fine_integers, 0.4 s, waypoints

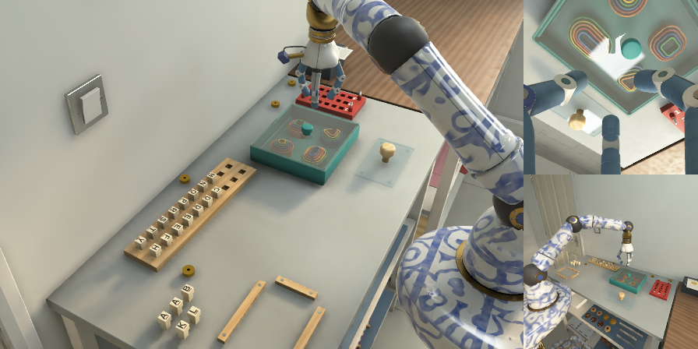R 557 -247 180, -2 0 -100, 26 -97 0, 47, tips 0 -31 147, 27 16 146, -28 16 146. Base. Camera 131 811 864, 37 -68 -64, -87 -49 2
55658,-24705,18011,31135,4135,-264,4743,0,-3126,14653,2736,1572,14645,-2798,1621,14612,0,0,0

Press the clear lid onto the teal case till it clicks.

done
